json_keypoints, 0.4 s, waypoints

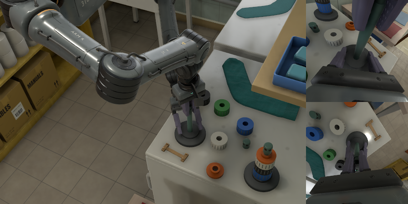R 405 -46 989, 0 0 -100, -55 -84 0, 17. L 405 -46 884, 56 -64 -52, -75 -66 0, 64. Base. Camera 790 -787 1991, -38 54 -75, 87 49 -9
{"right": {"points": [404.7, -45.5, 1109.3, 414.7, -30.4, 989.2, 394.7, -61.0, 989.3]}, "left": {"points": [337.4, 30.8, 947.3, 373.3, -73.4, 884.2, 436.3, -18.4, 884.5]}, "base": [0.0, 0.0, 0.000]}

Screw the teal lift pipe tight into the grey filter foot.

{"right": {"points": [404.8, -45.4, 1110.1, 420.0, -44.1, 990.1, 389.4, -47.2, 990.1]}, "left": {"points": [337.8, 31.0, 946.8, 377.1, -70.3, 883.4, 433.5, -20.9, 883.8]}, "base": [0.0, -0.1, 0.000]}
